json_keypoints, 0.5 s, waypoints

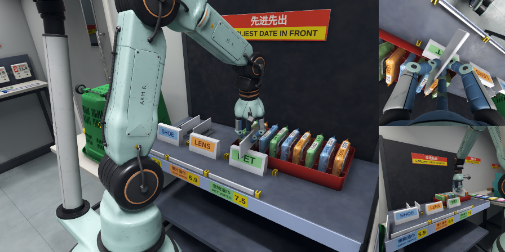R 381 -78 148, 7 0 -100, -3 100 0, 0, tips 0 -11 146, 5 4 146, -5 4 146. Base. Camera -287 -429 556, 66 62 -43, 65 -75 -8
{"arm": {"points": [373.0, -77.9, 267.3, 381.2, -87.8, 147.6, 380.7, -67.8, 147.6], "thumb": [0.0, -11.0, 145.5], "index": [5.4, 4.0, 145.9], "middle": [-4.9, 4.0, 146.2]}, "base": [0.0, 0.0, 0.000]}

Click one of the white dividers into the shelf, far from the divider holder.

{"arm": {"points": [350.5, -152.8, 213.6, 359.3, -175.4, 94.1, 358.2, -131.9, 93.7], "thumb": [0.0, 9.9, 132.6], "index": [-20.4, -11.8, 122.8], "middle": [21.3, -12.0, 122.1]}, "base": [-0.2, 0.1, 0.000]}
